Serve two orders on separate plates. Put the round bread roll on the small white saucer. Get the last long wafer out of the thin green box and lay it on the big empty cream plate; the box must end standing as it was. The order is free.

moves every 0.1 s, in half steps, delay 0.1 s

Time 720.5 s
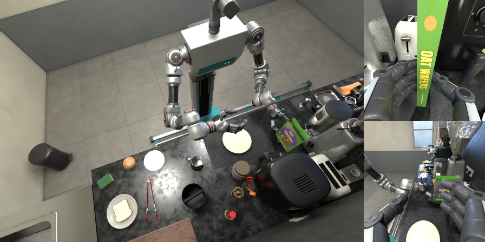C563 R555707357590522538540494408058t500461645i523537646m500537646r477537646e465754384 L638778368531531410406500467017t500517645i523483646m500483647r477482646e633786498

L464502526510494471500e483506504
L460500530512494467500
L460500530511494466500
L460500530511492466500
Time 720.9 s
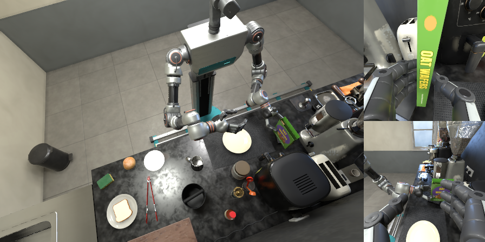C563 R555707357590522538540494408058t500461645i523537646m500537646r477537646e465754384 L631779373541530414409522464017t500517645i523483646m500483647r477482646e628788500

L460502530512492467500e476508499
L460502530514494466500
L460502530513494464500
L461504531511494466500
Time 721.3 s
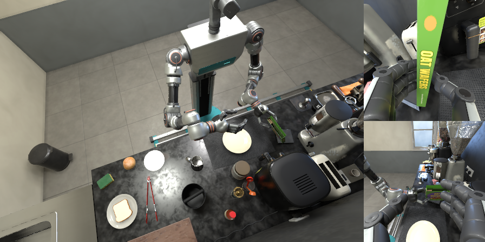C563 R555707357590522538540494408058t500461645i523537646m500537646r477537646e465754384 L623779380553526419420548463017t500517645i523483646m500483647r477482646e623790500

L461504528512494467500
L463504524512494467500
L467508519514494466500e487502493
L471510515514496466500
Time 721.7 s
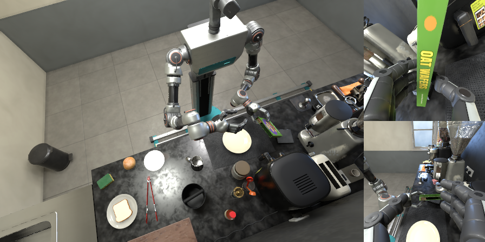C563 R555707357590522538540494408058t500461645i523537646m500537646r477537646e465754384 L614779386562518424438570466017t500517645i523483646m500483647r477482646e617791501

L476514509514496466500
L477516503514498466500
L479518499514500466500
L483520495515500468500
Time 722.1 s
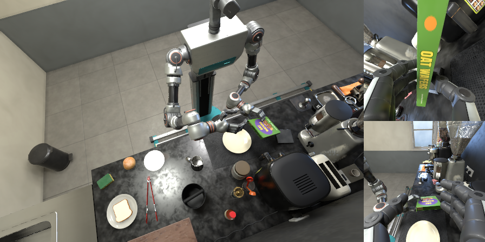C563 R555707357590522538540494408058t500461645i523537646m500537646r477537646e465754384 L608782389568508427460587473017t500517645i523483646m500483647r477482646e615792499

L484522492515500468500
R502504499 L485522491515500468500
R504530499497502510500 L485522491517500466500e503498482
R509558498495502519500 L484522492517500466500
